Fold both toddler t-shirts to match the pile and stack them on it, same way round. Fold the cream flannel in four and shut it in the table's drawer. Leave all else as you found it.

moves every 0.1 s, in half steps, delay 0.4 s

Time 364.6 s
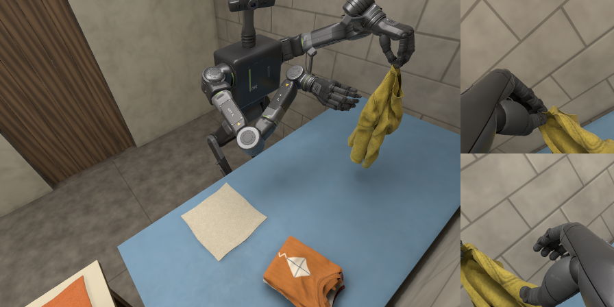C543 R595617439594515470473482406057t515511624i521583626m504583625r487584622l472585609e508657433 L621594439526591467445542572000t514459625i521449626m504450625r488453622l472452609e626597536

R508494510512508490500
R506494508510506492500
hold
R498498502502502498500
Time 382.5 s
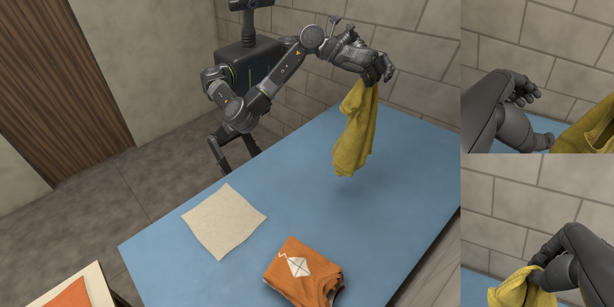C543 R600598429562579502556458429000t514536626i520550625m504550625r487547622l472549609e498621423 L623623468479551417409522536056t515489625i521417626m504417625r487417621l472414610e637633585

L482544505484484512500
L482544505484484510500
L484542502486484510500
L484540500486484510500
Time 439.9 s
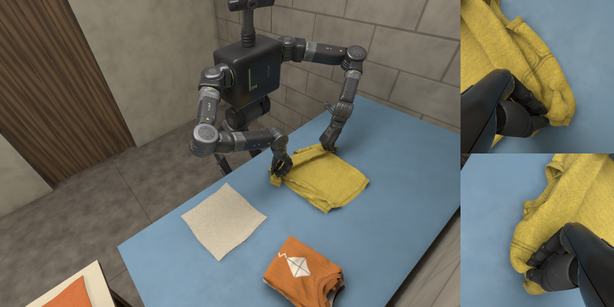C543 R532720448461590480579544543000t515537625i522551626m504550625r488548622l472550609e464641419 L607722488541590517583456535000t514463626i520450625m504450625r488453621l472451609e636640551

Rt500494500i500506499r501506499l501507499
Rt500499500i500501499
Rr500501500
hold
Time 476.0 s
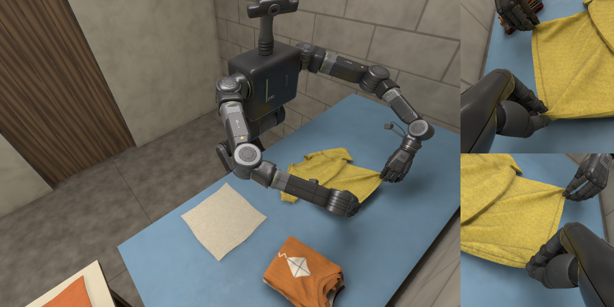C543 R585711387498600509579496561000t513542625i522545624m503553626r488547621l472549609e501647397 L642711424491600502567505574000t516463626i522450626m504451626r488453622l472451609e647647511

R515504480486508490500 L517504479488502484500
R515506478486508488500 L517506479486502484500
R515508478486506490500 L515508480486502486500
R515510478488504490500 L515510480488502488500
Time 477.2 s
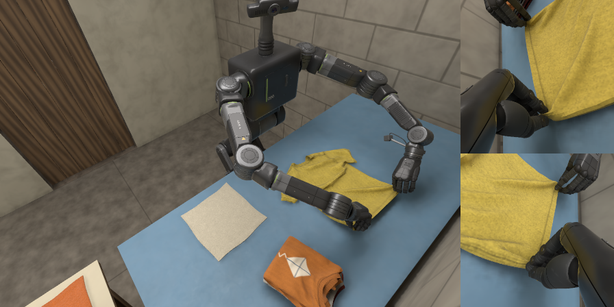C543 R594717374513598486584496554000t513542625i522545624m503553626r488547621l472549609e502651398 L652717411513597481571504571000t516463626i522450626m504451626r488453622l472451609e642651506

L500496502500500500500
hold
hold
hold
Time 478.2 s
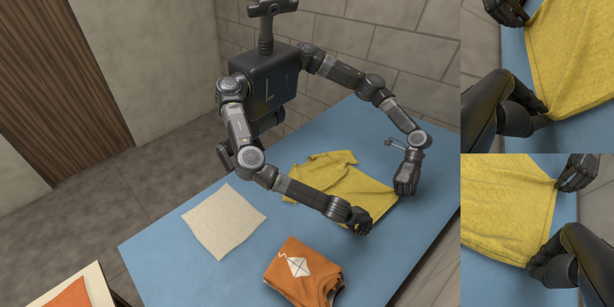C543 R596719372515597483585496553000t513542625i522545624m503553626r488547621l472549609e503652399 L653720410515596478572504570000t516463626i522450626m504451626r488453622l472451609e641653505

L496500502
hold
hold
hold
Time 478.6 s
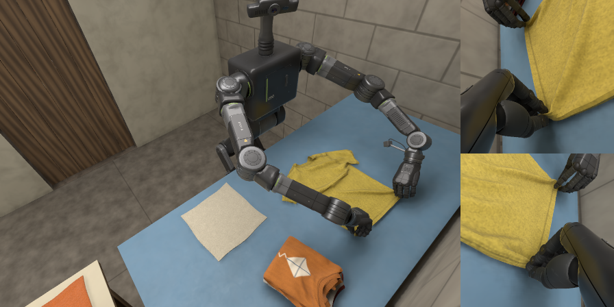C543 R596722372514598484585496553000t513542625i522545624m503553626r488547621l472549609e505653399 L653722409515596478572504570000t516463626i522450626m504451626r488453622l472451609e640654504

L500498502
Rt504517493i498495498
Rt503509496i499501500m501499498r499506501l499506501
Rt503493499i500514502m501510499r499517502l498513501
Rt502482500i501525502m501512499r499520500l500521500
R500498502t503480501i501522501m500516500r501514499l500515500
Rt501486500i499514499r501508499
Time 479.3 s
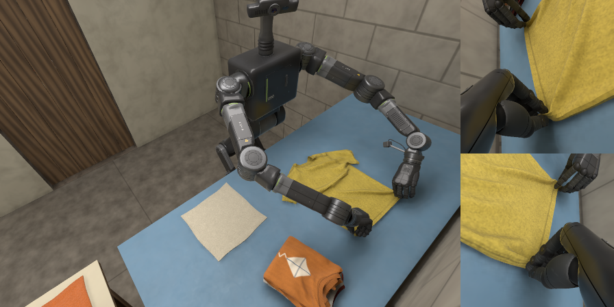C543 R596722372514598484585496553000t513542625i521546624m503553626r488547621l472549609e505653399 L653722409515596478572504570000t516463626i522450626m504451626r488453622l472451609e640654504

Rt500495500m500506500r501506500l501506499
Rt500499500i499502500m500501500r500504500
hold
hold
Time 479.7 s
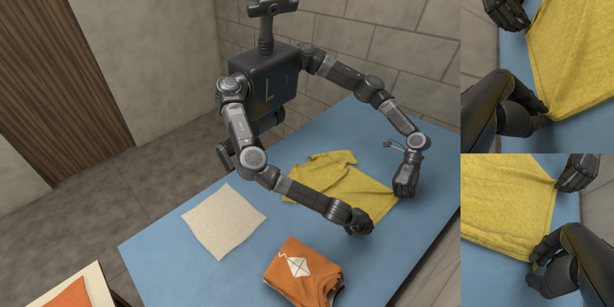C543 R596722372514598484585496553031t515524625i522569626m504570625r488568622l471569610e505653400 L653722409515596478572504570000t516463626i522450626m504451626r488453622l472451609e640654504

hold
hold
hold
hold
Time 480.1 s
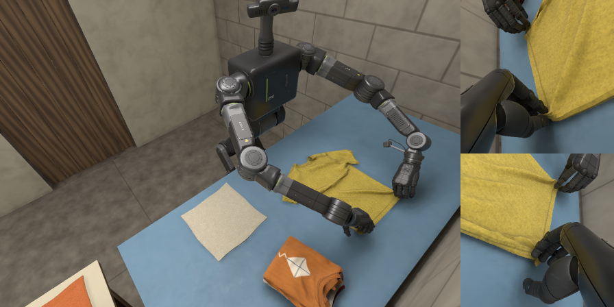C543 R596722372514598484585496553034t515522624i521571626m504571625r488572622l472574609e505653400 L653722409515596478572504570000t516463626i522450626m504451626r488453622l472451609e640654504

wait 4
R496488502500498498500
R492478504
R490470504500496498500
R490468506502496500500e488482492
R488464508502496500500e486480490
R486464512502496500500e482478491
R485464516502494500500
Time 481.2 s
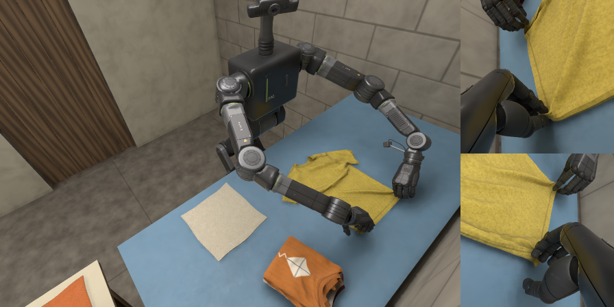C543 R595719373515598485584495554034t515522624i521571626m504571625r488572622l472574609e503652399 L653722409515596478572504570000t516463626i522450626m504451626r488453622l472451609e640654504

R483464521504492500500
R481462525506492502500
R479460529506492502500
R477462533506492502500
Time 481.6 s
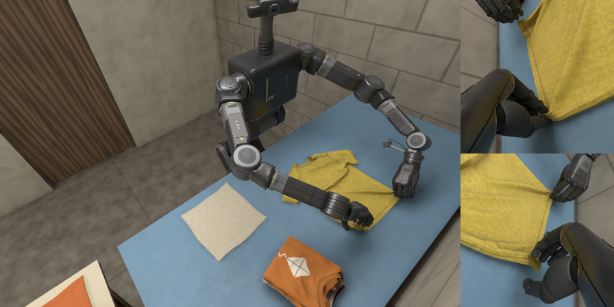C543 R593712374516598486582494557034t515522624i521571626m504571625r488572622l472574609e499648397 L653722409515596478572504570000t516463626i522450626m504451626r488453622l472451609e640654504

R475464537506492502500
R471464541506490502500
R471464543506490500500
R469466545508490502500e470482495
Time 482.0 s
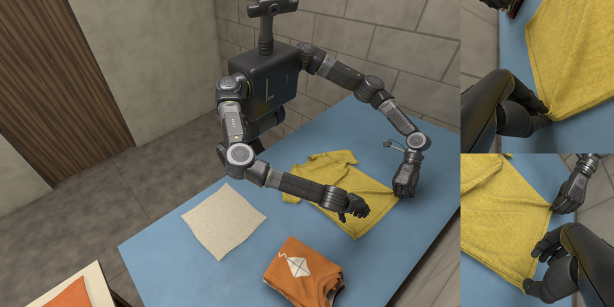C543 R589705380516598491579493561034t515522624i521571626m504571625r488572622l472574609e493645395 L653722409515596478572504570000t516463626i522450626m504451626r488453622l472451609e640654504

R469470545508490502500 Le500494494
R471474545508492502500
R475474547508492502500
R475476547506492502500 L498498502
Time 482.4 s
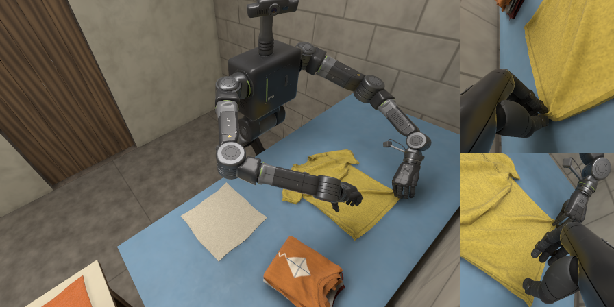C543 R582698389515599497574491566034t515522624i521571626m504571625r488572622l472574609e487642394 L653722409515596478572504570000t516463626i522450626m504451626r488453622l472451609e640654504

R477476549506492502500
R479480549506494502500
R484480551506494502500
R485482548506494502500
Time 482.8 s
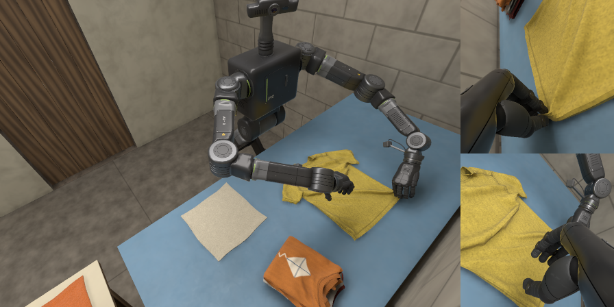C543 R578693398515599502571488570034t515522624i521571626m504571625r488572622l472574609e481640394 L653722409515596479572504570000t516463626i522450626m504451626r488453622l472451609e640653504

R487484548506494502500
R487486548506494502500e494490498
R489486546506494500500
R489488544504494500500
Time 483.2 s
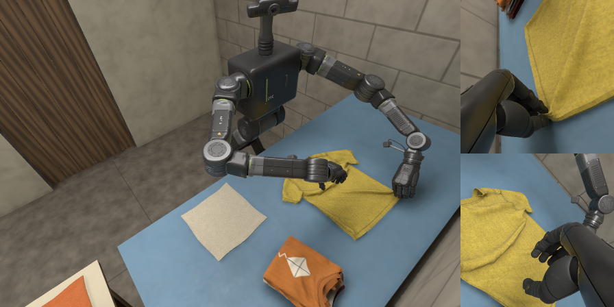C543 R575690407514599506568486572034t515522624i521571626m504571625r488572622l472574609e478639394 L653722409515596478572504570000t516463626i522450626m504451626r488453622l472451609e640653504

R491490544504494502500
R493492540504496502500
R495492536504496502500
R495494532504496500500
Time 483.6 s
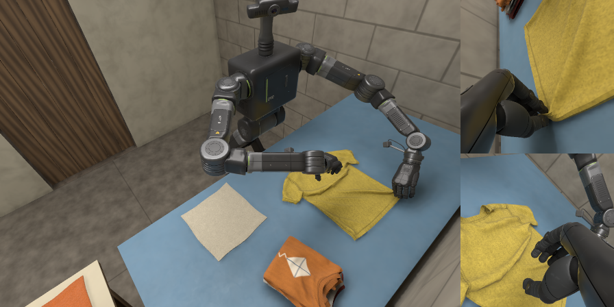C543 R573688416513599510565484574034t515522624i521571626m504571625r488572622l472574609e476638394 L653722409515596478572504570000t516463626i522450626m504451626r488453622l472451609e641654504

R495496528
hold
hold
R498498502
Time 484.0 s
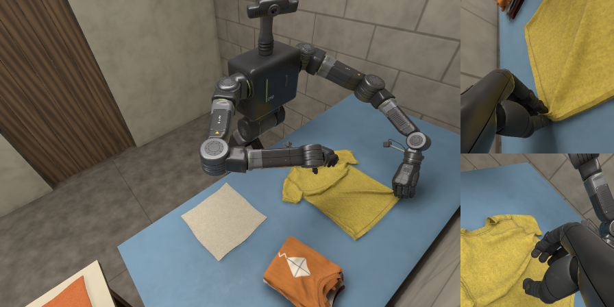C543 R571687423511599513563483576034t515522624i521571626m504571625r488572622l472574609e476638394 L653722409515596478572504570000t516463626i522450626m504451626r488453622l472451609e641654504

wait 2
R504498510500502500500t500503500i500498500m500499500r500498500l500498500
R511500518500504502500t500508498i500496499m500498499
R515502526500504502500t500503500i500498500m500499500
R517502529498506502500t500499500m500499500
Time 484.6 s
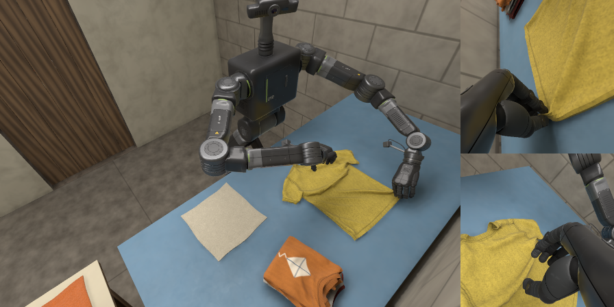C543 R571687425512598513563482576034t515522624i521571626m504571625r488572622l472574609e476638394 L653722409515596478572504570000t516463626i522450626m504451626r488453622l472451609e641654504

R519504533498508500500
R523504535498508500500e524490497
R525506537498510502500
R527506537498510502500
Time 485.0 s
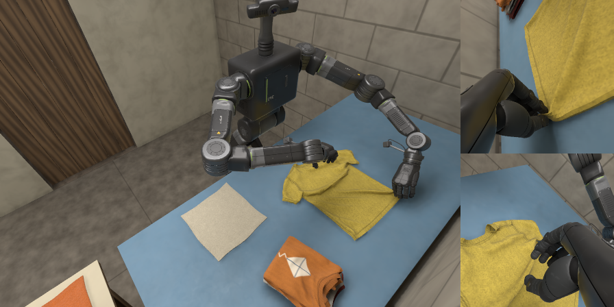C543 R574687429511599513565483574028t515526624i521568625m504570625r488570622l472572609e479638394 L653722409515596478572504570000t516463626i522450626m504451626r488453622l472451609e641654504

R527508541498510502500
R529508541498510500500
R531510543498512502500
R531510543498512502500
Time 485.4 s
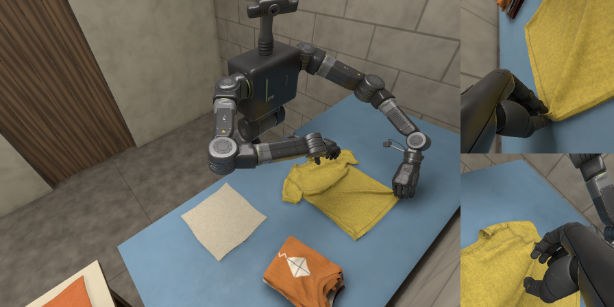C543 R579689436510599511571485569030t515525624i521568626m504569625r488570622l472572609e484636393 L653722409515596478572504570000t516463626i522450626m504451626r488453622l472451609e641654504

R533510545498512502500e552488504
R537512543498512500500e554488506
R539514543498514502500
R539514541498514502500
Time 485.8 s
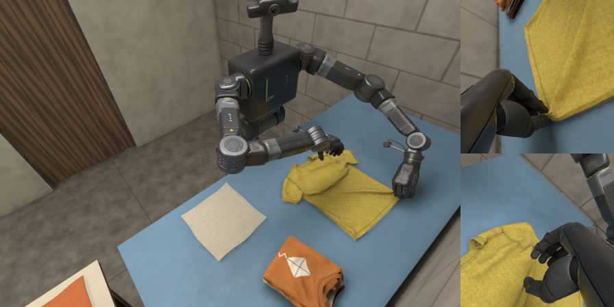C543 R586692445509599509576487563030t515525624i521568626m504569625r488570622l472572609e493635393 L653722409515596478572504570000t516463626i522450626m504451626r488453622l472451609e641654504

R541514541498514502500
R541516539498514502500
R541518537498516502500
R541516537498516500500
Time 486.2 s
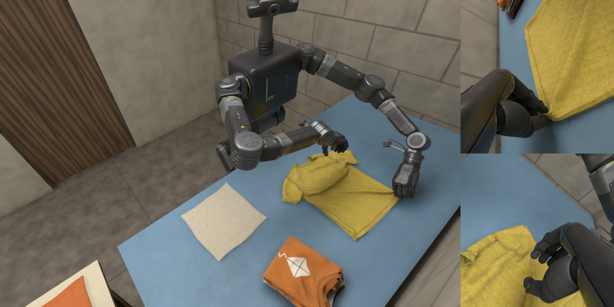C543 R593694452508599507581489557030t515525624i521568626m504569625r488570622l472572609e504633395 L653722409515596478572504570000t516463626i522450626m504451626r488453622l472451609e641653504

R541518537498516500500
R541518535498518502500e553520526
R539520533500516502500e551520528
R539520531498516502500
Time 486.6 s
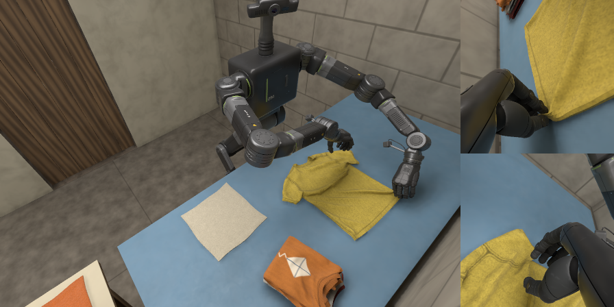C543 R602698459507600505587491549030t515525624i521568626m504569625r488570622l472572609e515636399 L653722409515596478572504570000t516463626i522450626m504451626r488453622l472451609e641653504

R537522531498516502500
R535520529498514500500
R535520527498514500500
R533520525500514500500
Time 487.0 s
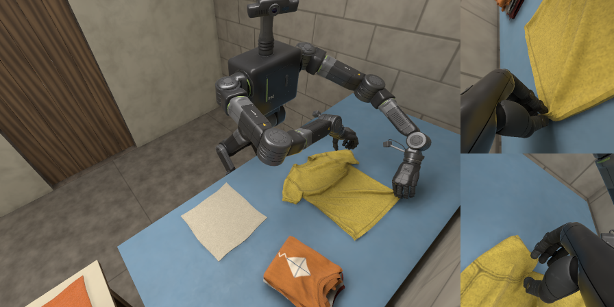C543 R611703466506600503593493537030t515525624i521568626m504569625r488570622l472572609e526640404 L653722410515596478572504570000t516463626i522450626m504451626r488453622l472451609e641653504

R531518523500512502500
R529518521500510502500
R527516519498510500500
R523514517498510500500
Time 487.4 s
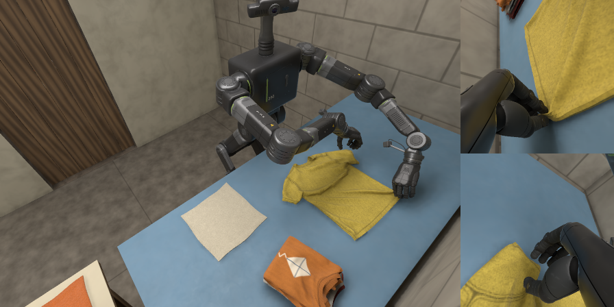C543 R618707470505600502595494529030t515525624i521568626m504569625r488570622l472572609e533646410 L653722410515596478572504570000t516463626i522450626m504451626r488453622l472451609e641653504

R518512515498508500500
R516508511500506500500
R508506508500504500500
Re500512506
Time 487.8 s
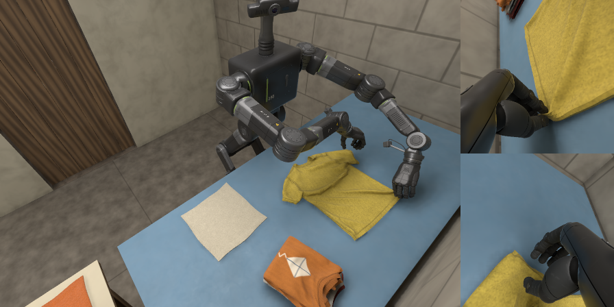C543 R623711474504600502597496523030t515525624i521568626m504569625r488570622l472572609e539650416 L653722410515596478572504570000t516463626i522450626m504451626r488453622l472451609e641653504

hold
hold
hold
hold
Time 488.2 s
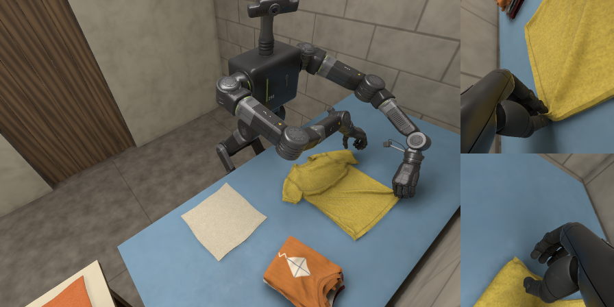C543 R626712476503600501598496520030t515525624i521568626m504569625r488570622l472572609e541652419 L653722410515596478572504570000t516463626i522450626m504451626r488453622l472451609e640653504

hold
R496498500
hold
R496498498
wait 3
R498506504500502500500
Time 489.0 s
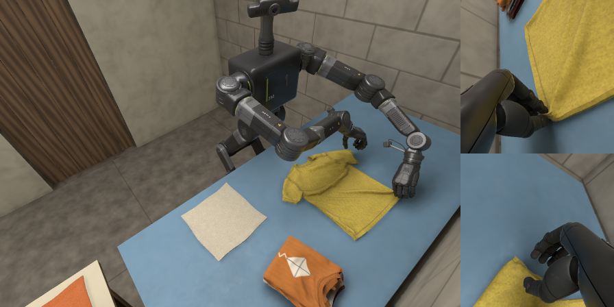C543 R626712476504600501598496520030t515525624i521568626m504569625r488570622l472572609e541652419 L653722410515596478572504570000t516463626i522450626m504451626r488453622l472451609e640653504

R498516506e496528510
R498526508500504498500e492546516
R500528508500504498500e489556520
R500530510500506498500e489558524
R498532510e489558526
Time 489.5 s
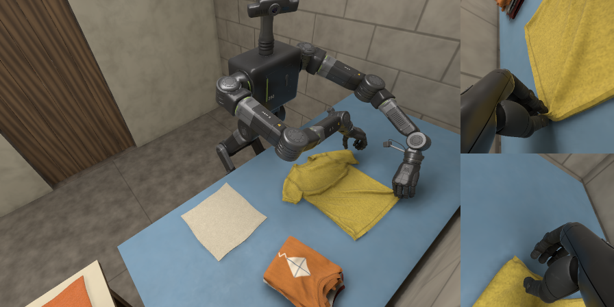C543 R626713476504600501598496519030t515525624i521568626m504569625r488570622l472572609e541654420 L653722410515596478572504570000t516463626i522450626m504451626r488453622l472451609e640653504

R498528508500504500500e489548524
R498520506500504500500e493534518
R498510504
R498504502
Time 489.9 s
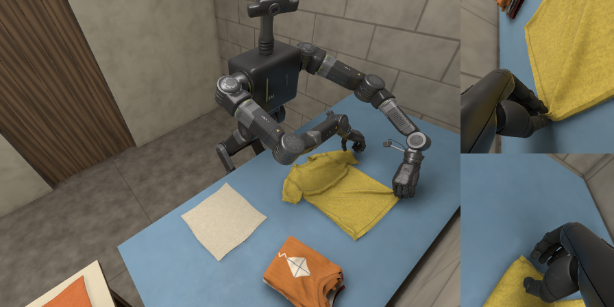C543 R626719478504600501599496516030t515525624i521568626m504569625r488570622l472572609e538665424 L653722410515596478572504570000t516463626i522450626m504451626r488453622l472451609e640653504

hold
hold
hold
R498500500
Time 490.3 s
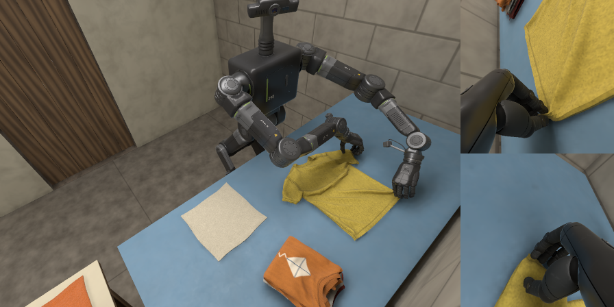C543 R626723478504600501599496514030t515525624i521568626m504569625r488570622l472572609e537670426 L653722410515596478572504570000t516463626i522450626m504451626r488453622l472451609e641654504

hold
R498502500
hold
R498502502
R498502502
R496502500
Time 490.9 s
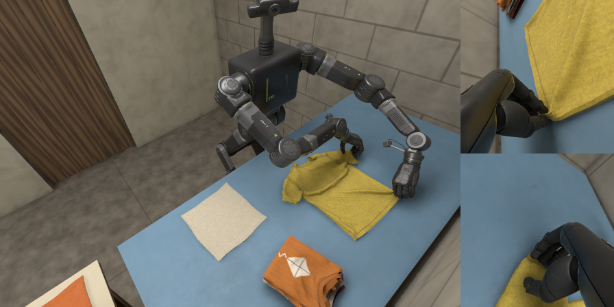C543 R626724478504600501599496514030t515525624i521568626m504569625r488570622l472572609e537670427 L653722410515596478572504570000t516463626i522450626m504451626r488453622l472451609e641654504

R496502500
hold
R498502500
hold
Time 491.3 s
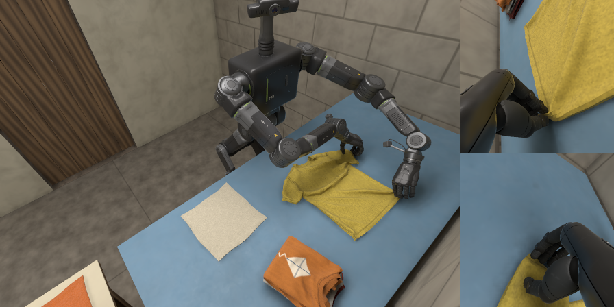C543 R626724479504600501599496514029t515525624i521568626m504569625r488570622l472572609e537670427 L653722410515596478572504570000t516463626i522450626m504451626r488453622l472451609e641654504

hold
Rt501500501
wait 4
Rt500507500i500494500m500495500r500495500l500495500
R494502500
R492502498i500494499m500495500r500495500l500495500
R492502498t500507499i500494499m500495500r500495500l500495500
Rt500506499i500495500m500495500r500495500l500495500
R494502498m500495500r500495500l500495500
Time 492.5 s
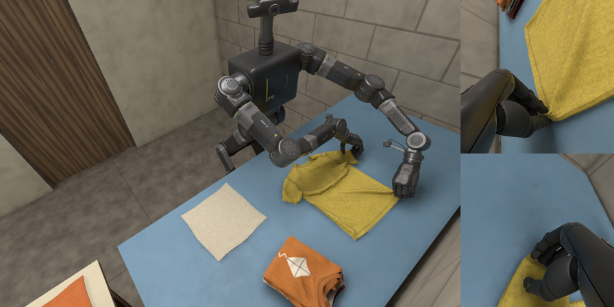C543 R626724479504600501599496514022t515528625i521564626m504566625r488566622l472568609e537670427 L653722410515596478572504570000t516463626i522450626m504451626r488453622l472451609e641654504

R492500498t500504500i500496500m500495500r500495500l500495500
Rt500504500i500495500m500495500r500495500l500495500
R492502500t500504500i500495500m500495500r500495500l501495500
Rt500504500i500495500m500495500r500495500l501495500
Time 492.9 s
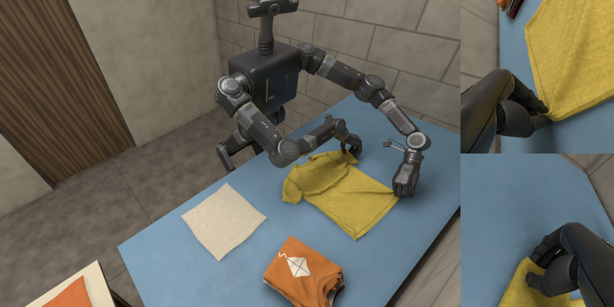C543 R626724479504600501599496514011t515534624i521559625m504561625r488561622l472563609e537670426 L653722410515596478572504570000t516463626i522450626m504451626r488453622l472451609e641654504

R494502498t500505500i500494499m500495500r500495500l500495500
R494502498t501506500i500493499m500494500r500495500l500496500
Rt500507499i500493498m500494499r500495500l500495500
Rt501506498i500495498m500497498r500496500l500496500
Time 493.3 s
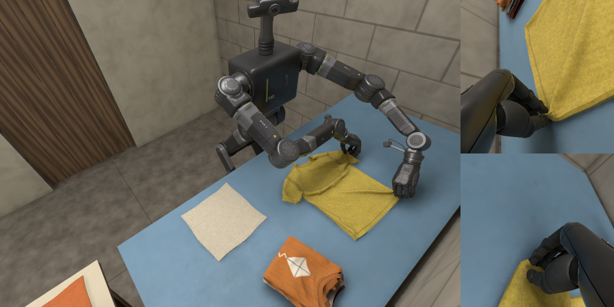C543 R625724478504600501599496514003t515537624i521555626m504555626r488555622l472557609e536671426 L653722410515596478572504570000t516463626i522450626m504451626r488453622l472451609e641654504

Rt501514495i499492497m501496497
Rt502519493i499489496m501494497
Rt502521493i499488496
hold
